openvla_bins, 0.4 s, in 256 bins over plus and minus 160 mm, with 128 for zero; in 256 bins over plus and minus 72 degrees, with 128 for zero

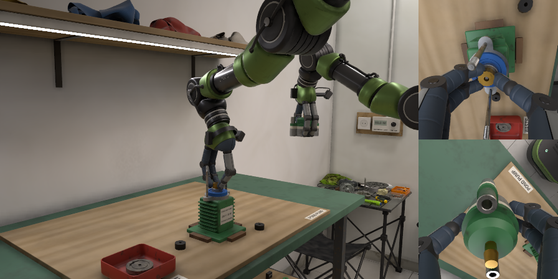R 300 -29 1178, -1 99 13, 14 13 -98, 49, tips 0 -33 145, 12 34 146, -12 33 147. L 20 109 937, -5 98 19, 62 18 -77, 9, tips 0 14 143, 12 -13 145, -12 -12 146. Base. Camera 366, 0 -99 -12

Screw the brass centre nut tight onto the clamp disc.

128 128 128 128 128 128 68 128 128 128 128 128 128 128 128 128 127 128 127 128 170 133 0 128 128 128 128 128 128 128 128 128 128 128 128
